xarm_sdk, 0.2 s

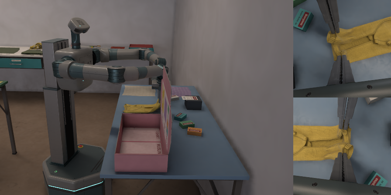R 697 9 87, -6 28 -96, 98 20 0, 2. L 668 104 86, 8 -36 -93, -98 -21 0, 3. Base. Camera 1037 -1705 752, -24 91 -34, 97 26 3
right.set_servo_cartesian([697.4, 8.8, 87.0, 179.8, -16.7, 101.9])
right.set_gripper_position(15)
left.set_servo_cartesian([667.9, 103.6, 85.6, -179.9, -21.7, -77.8])
left.set_gripper_position(19)
base.move(0.0, 0.0, 0.0)

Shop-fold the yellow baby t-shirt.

right.set_servo_cartesian([692.4, 6.7, 92.8, 180.0, -16.8, 101.9])
right.set_gripper_position(20)
left.set_servo_cartesian([661.8, 100.9, 90.9, -180.1, -21.7, -77.8])
left.set_gripper_position(0)
